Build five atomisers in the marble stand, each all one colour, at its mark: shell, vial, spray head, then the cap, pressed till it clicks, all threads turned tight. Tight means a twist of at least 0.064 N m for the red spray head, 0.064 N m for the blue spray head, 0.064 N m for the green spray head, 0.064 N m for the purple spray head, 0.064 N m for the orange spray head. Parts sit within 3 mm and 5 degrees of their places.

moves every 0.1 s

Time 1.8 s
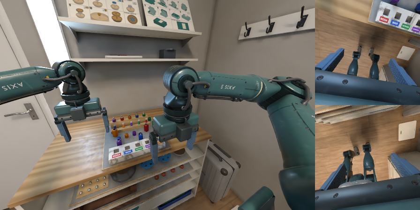C524 R513567308499600500591501540110e586525319 L440564327500600501592500540109e399523265

hold
B504500503
B513499512
B525499523
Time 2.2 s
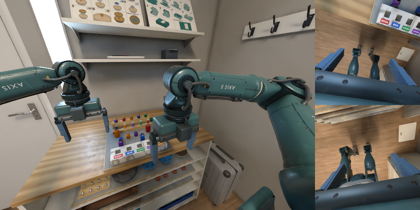C524 R513566308499600500591501540110e587525318 L440564327500600501592500540109e399523265

B538499534
B548500543
B555500549
B560500553
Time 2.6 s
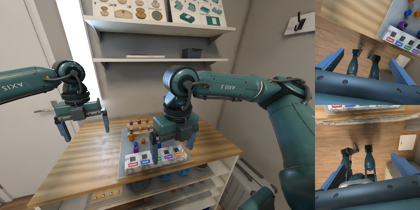C524 R513567308499600500591501540110e589525314 L440564327500600501592500540109e401523264

B562500556
B560500555
B556500551
B550500545
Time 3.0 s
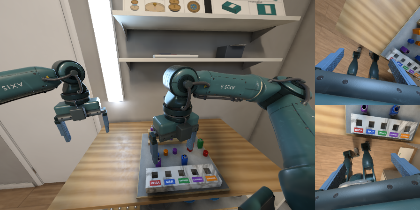C524 R513567308499600500592501540110e589524315 L440564327500600501592500540109e400523264

B542499537
B531499528
B518500517
hold
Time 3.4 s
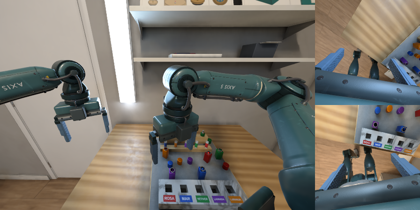C524 R513567308499600499592501540110e587524318 L440565327500600501592500540109e399523264

hold
hold
hold
hold
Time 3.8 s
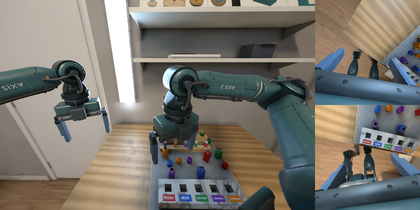C524 R513567308499600500591501540110e586525319 L440564327500600501592500540109e399523265

hold
hold
R509500508500505500460
R520500517500510500460
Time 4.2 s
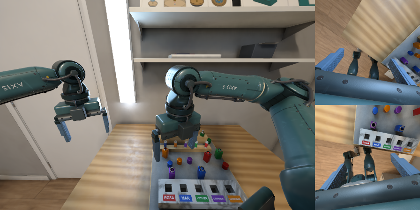C524 R516567310499600500594501535104e588525319 L440564327500600501592500540109e399523265

R530501525500516500460
R537501531500520500460
R540503534500521500460
R540505534500521499462
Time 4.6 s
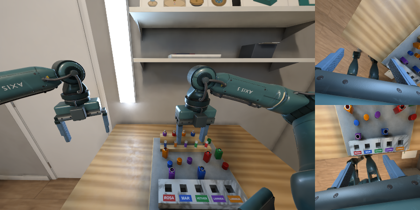C524 R532568324499600499600501506068e601533311 L440564327500600501592500540109e398523265

R540508534501521499500
R539510534501521500500
R538514533500521500500
R538518533500522499500
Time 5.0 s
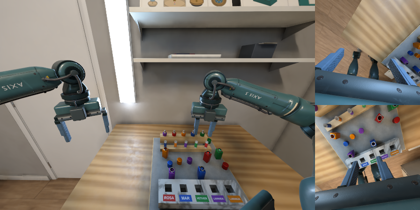C524 R550573339499600499596501473044e611540303 L440564327500600501592500540109e398523265

R536523531501522499500
R533528529501521500500
R529534526501521500500
R526539523501521499500
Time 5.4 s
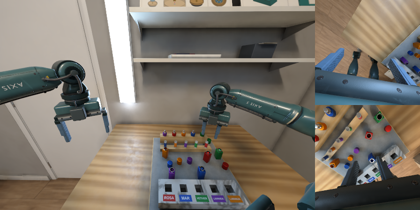C524 R564587351499600500582501443044e615545298 L440564327500600501592500540109e398523265

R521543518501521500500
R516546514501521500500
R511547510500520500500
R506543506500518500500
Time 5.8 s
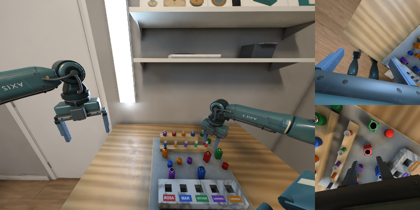C524 R571607356500600500560500420044e616548296 L440564327500600501592500540109e398523265

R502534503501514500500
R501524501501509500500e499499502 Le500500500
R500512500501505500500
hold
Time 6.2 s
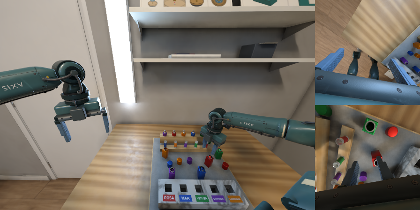C524 R571616357500600501550501413044e615548297 L440564327500600501592500540109e399523265

hold
hold
R499500492
R499500483499502500500
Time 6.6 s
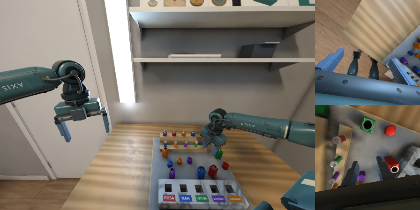C524 R571616354500600501549501413044e616548296 L440564327500600501592500540109e399523265

R499500475499503500500
R498500472500503500500
R498500476500503500500
R499500483
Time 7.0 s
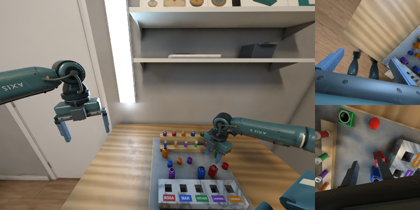C524 R570616344500600501545501411044e620549289 L440564327500600501592500540109e399523265

R500500491499501500500
hold
hold
hold
R499500499500488500500
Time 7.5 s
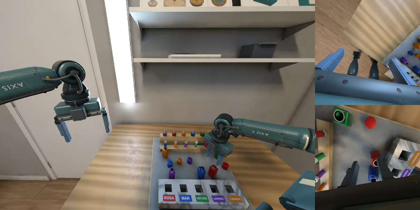C524 R570616342500600500545500411044e621550288 L440564327500600501592500540109e399523265

R499500496500474500500
R499500494500462500500
R499500493500452500500
R499500492500447501500
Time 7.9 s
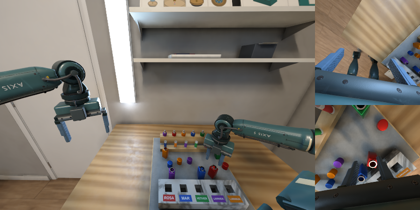C524 R570616340500600500585500447044e621550287 L440564327500600501592500540109e399523265

R499500491500447501500
R499500492500450500500
R500500493500455499500
R500500495500465500500e501503496
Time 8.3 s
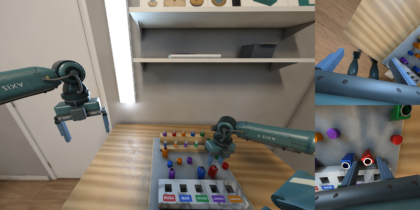C524 R570616336500600500598500521044e622550284 L440564327500600501592500540109e399523265

R500500496500476500500e500503497
R499500498500487500500e499501499
hold
R500500500500499500500
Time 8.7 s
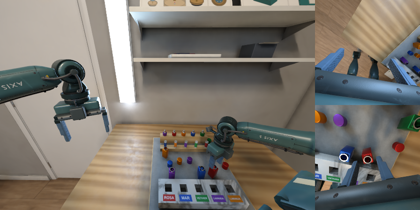C524 R569616335500600501590500543044e623550283 L440564327500600501592500540109e399523265

hold
hold
R500506500500501500500
R500512500
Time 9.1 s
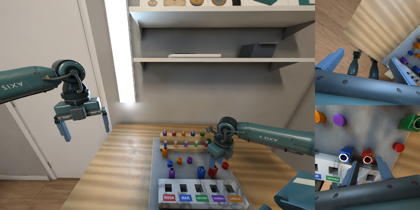C524 R569617335500600501590500543044e623550284 L440564327500600501592500540109e399523265

R500519500
R500522500
R500518500
R501511500
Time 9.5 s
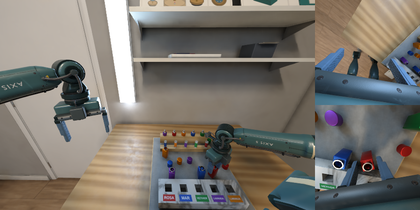C524 R569625335500600501590500543044e622550285 L440564327500600501592500540109e399523265

R500505500
hold
hold
hold
R500500500500500500478
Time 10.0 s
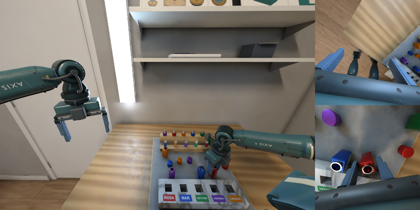C524 R569626335500600501590500543044e622550286 L440564327500600501592500540109e399523265

hold
hold
hold
hold
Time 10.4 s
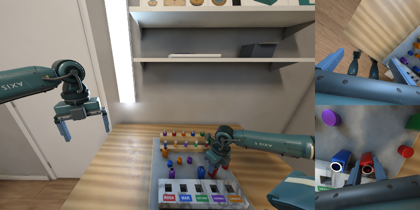C524 R569626335500600501590500543027e622550286 L440564327500600501592500540109e399523265

hold
R500493500500501500500
R500481500500503500500
R496467499500505500500
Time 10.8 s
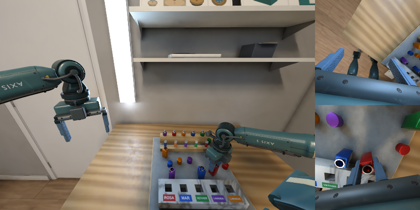C524 R569620335500600501592500540027e622550285 L440564327500600501592500540109e399523265

R490456497500507500500
R480456494500508500500
R467465489500509500500
R457478486499509500500
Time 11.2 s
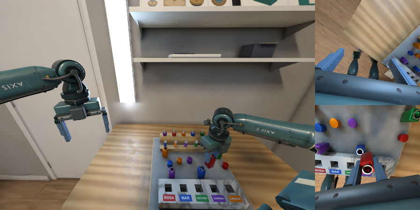C524 R558603332500600501596500528027e621549288 L440564327500600501592500540109e399523265

R451491484499509500500e480490536 Le500499500
R449499483500509500500
R449500483501509500500
R448503482500509501500
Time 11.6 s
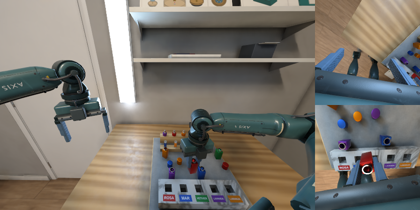C524 R535603324501600501599499515027e609545305 L440564327500600501592500540109e399523265

R448505482500509501500
R452512484499509501500
R459520487499508501500e459498528
R471524490500507501500e469503519
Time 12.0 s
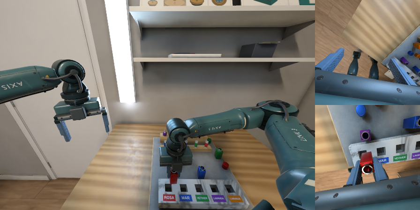C524 R515608318500600500600500502027e591542321 L440564327500600501592500540109e399522265

R485523495501506501500
R494516498
R499507500500501500500
hold
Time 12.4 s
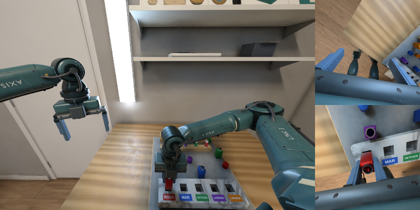C524 R512614317500600501600500498027e585544324 L440563327500600501592500540109e399522265

R500500500
hold
R500501500
R500503500
R500506500
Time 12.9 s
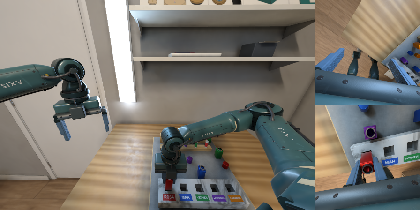C524 R512615317500600501600500498027e585544324 L440563327500600501592500540109e399522265

R500507500501500500500
R500509500
R500512499500500500500
R500512500
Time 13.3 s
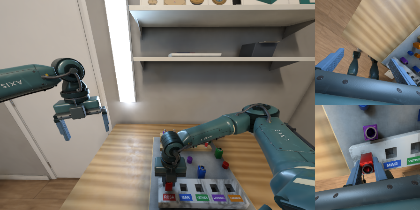C524 R512619317500600501600500498027e585546324 L440563327500600501592500540109e399522265

R500509501
R500507500
R500504500
R500502500
